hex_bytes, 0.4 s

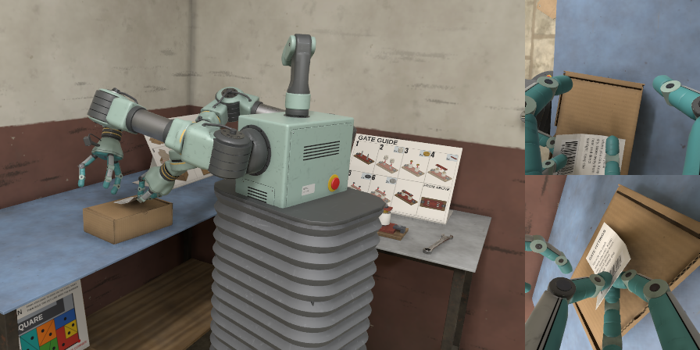R -354 477 1472, -62 65 44, 54 76 -38, 0, tips 0 -8 145, 5 2 145, -4 2 145. L -473 439 1439, -9 88 -46, -100 -10 0, 99, tips 0 58 147, 50 -29 147, -50 -29 147. Base. Camera 590, 1 25 97, 100 -6 0

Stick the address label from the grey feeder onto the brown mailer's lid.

7FC849817800800800B4D8008008008008008008008008006097088D98008008004C9800800800800800800800800800800800800
